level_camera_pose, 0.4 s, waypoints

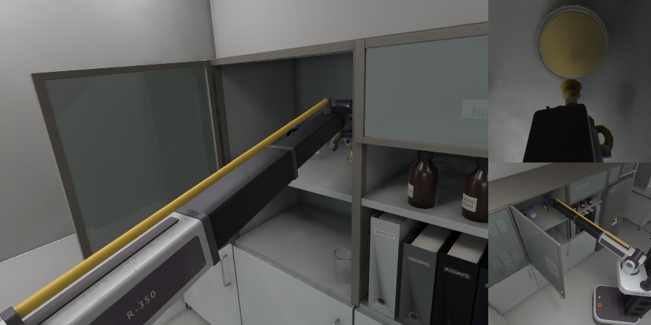R 368 345 1089, 27 91 32, 76 0 -65, 40. Camera 1504, -3 30 95, 100 9 0
R592586522527591532576500435040

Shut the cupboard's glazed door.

R559583510542569559574510434040
